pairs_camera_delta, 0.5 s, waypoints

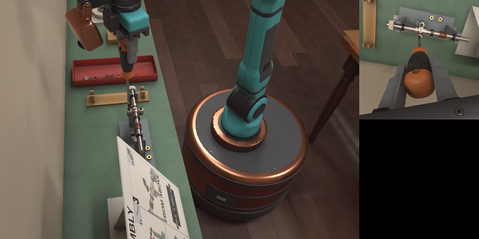R -119 -153 786, -8 66 75, 58 64 -50, 31. Camera 1684, 8 -65 -75

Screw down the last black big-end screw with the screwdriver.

position x=-4 y=-1 z=+1 rotation rx=+5.1 ry=-45.7 rz=-52.3 grip=-31
